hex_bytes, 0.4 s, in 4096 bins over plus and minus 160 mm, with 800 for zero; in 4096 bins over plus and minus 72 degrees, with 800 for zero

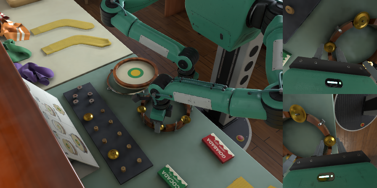R 168 846 825, 1 100 0, 80 -1 60, 42. L 58 845 672, -1 100 0, 30 0 95, 42. Base. Camera 877, -1 71 71, 100 1 0

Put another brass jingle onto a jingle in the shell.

8008008008008008008667FE7FC8017FC8018007A6800800800
